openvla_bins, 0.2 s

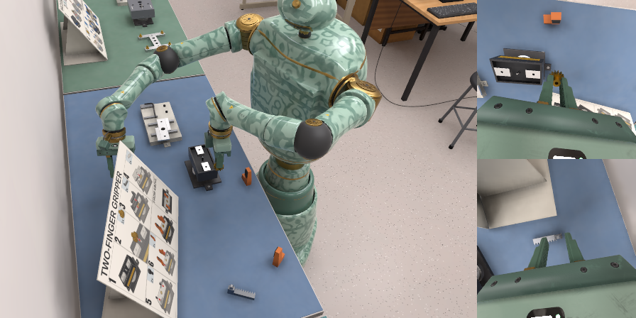R -385 45 1283, -2 91 42, -99 5 -14, 33. L -61 8 1236, -7 71 70, 20 70 -69, 14. Base. Camera 1040, 7 -70 -71

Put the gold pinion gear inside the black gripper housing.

128 128 128 128 128 128 77 107 106 151 126 147 147 0 128 128 128
